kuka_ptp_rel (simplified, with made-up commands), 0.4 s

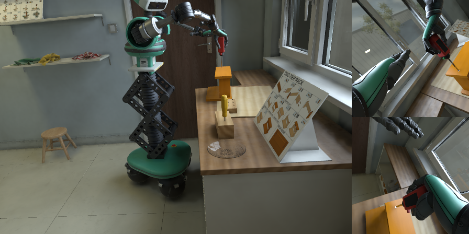R joints 114 10 -107 88 92 -44 33, 486 148 1061, -2 3 -100, 66 75 1, 30, tips -9 23 119, 21 63 124, 7 74 125, -13 81 121, -27 69 110. L joints 36 112 -52 118 30 24 57, 460 342 1080, 54 -33 -77, -61 48 -63, 29, tips 55 -104 74, 27 -144 97, 4 -153 102, -18 -145 97, -40 -123 85. Torso joints 294. Base. Camera 519 -1814 1291, -19 92 -36, 98 17 -9

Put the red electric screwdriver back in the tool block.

R: PTP_REL {A1 0.55, A2 0.18, A3 1.07, A4 -0.36, A5 1.05, A6 -1.20, A7 -0.93}
R: GRIP(15.5)
L: PTP_REL {A1 0.11, A2 0.06, A3 -0.10, A4 0.09, A5 0.08, A6 -0.01, A7 -0.09}
